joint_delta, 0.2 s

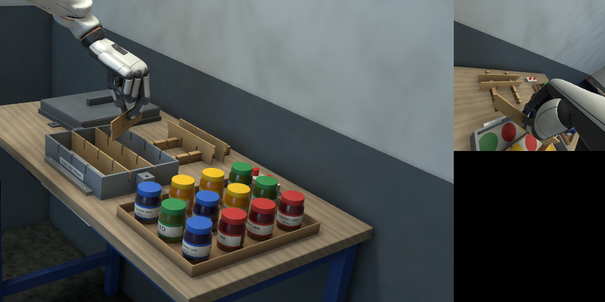R joints -28 6 108 -66 69 72, 602 132 135, 5 -7 -100, 76 -65 8, 0, tips 21 57 176, 33 76 178, 9 75 177, -14 60 79, -31 60 72. Torso joints 401. Base. Camera 9 -1335 690, 49 79 -38, 87 -48 12

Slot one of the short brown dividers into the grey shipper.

R473522477479608540500t503527489i498488495m499487494r500500500l501500500 B500500500
